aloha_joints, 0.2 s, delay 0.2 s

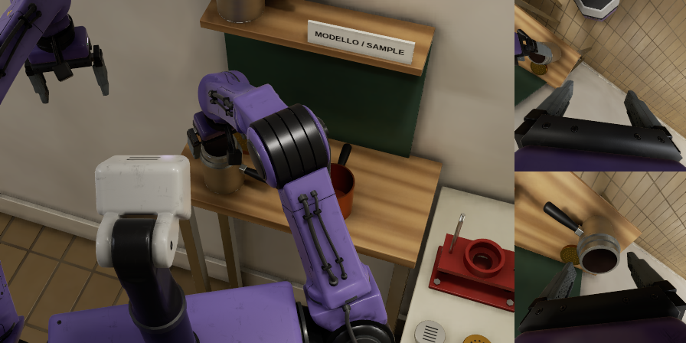R joints 149 -12 12 97 18 -39 3, 568 -92 130, 29 10 -95, -31 95 1, 94. L joints 145 7 30 62 13 -109 58, 569 144 327, 0 0 -100, 0 100 0, 94. Torso joints 753. Base. Camera -336 -101 1277, 58 -4 -81, -13 -99 -5
[2.533, 0.115, 0.531, 1.082, 0.228, -1.896, 1.010, 1.00, 2.608, -0.201, 0.218, 1.691, 0.306, -0.673, 0.056, 1.00, 0.753, 0.000, 0.000, 0.000]

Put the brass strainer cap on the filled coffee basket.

[2.535, 0.292, 0.619, 1.310, 0.086, -1.556, 0.683, 1.00, 2.589, -0.225, 0.203, 1.602, 0.328, -0.753, 0.119, 1.00, 0.753, 0.000, 0.000, 0.000]
